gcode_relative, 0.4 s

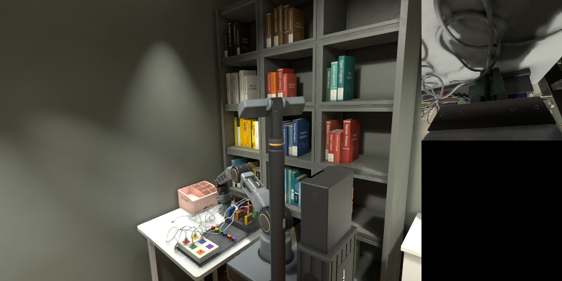R 528 -180 33, -46 11 -88, -23 -97 -1, 10. Base. Camera -495 832 762, 74 -65 -18, -67 -74 -6

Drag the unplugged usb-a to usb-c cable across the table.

G91 G1 X1.5 Y-3.9 Z-10.6 A0.0 B0.0 C0.0 S6.3
